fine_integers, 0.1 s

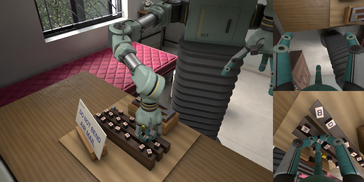R 582 -191 90, 0 0 -100, -15 -99 0, 11, tips 0 -12 147, 13 6 148, -12 5 148. L 462 111 344, 0 0 -100, 0 -100 0, 142, tips 0 82 147, 71 -41 147, -71 -41 147. Base. Camera 1075 -83 659, -78 -24 -58, -30 95 0
58237,-19062,9024,31311,-2304,3,1065,0,-1210,14682,1328,577,14783,-1222,549,14786,46217,11085,34433,31414,34,-32,14210,0,8201,14656,7110,-4105,14652,-7109,-4104,14653,0,0,0

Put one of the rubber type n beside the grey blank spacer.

56728,-19401,11265,31705,-254,-112,0,0,-1241,14674,584,542,14509,-476,530,14508,46245,11092,34426,31426,34,-48,14210,0,8202,14656,7110,-4105,14652,-7109,-4104,14653,-3,3,0
